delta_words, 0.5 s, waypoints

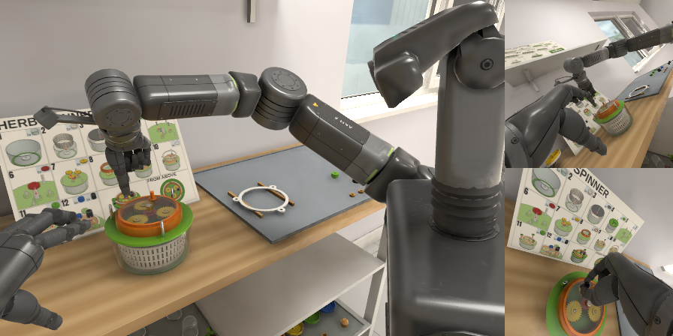R -249 305 592, 0 100 0, -27 0 96, 2, tips 15 33 124, 16 56 126, 6 45 63, -10 43 56, -22 42 51. L -226 287 322, 12 64 76, -10 77 -64, 96, tips 15 12 123, 21 -106 124, 4 -106 125, -13 -107 122, -28 -104 102. Base. Camera 467, 1 40 92, 100 -2 0

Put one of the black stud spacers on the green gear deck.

R left 33 down 8 near 17 cw 2 close 2t502515495i503486495m500500500r500500500l501500500 L right 0 B500500500
